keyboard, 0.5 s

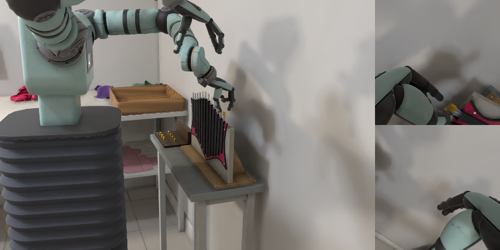R 24 98 927, 0 100 0, 99 0 14, 81, tips 13 -10 103, 18 89 104, 3 90 105. L 120 321 1226, 5 99 14, -94 9 -33, 10, tips 12 -23 104, 13 -56 106, 5 -35 61. Base. Camera 581, 0 29 96, 100 0 0

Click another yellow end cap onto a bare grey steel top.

L> a28 r36 w64 k1 middle 0 -1 1
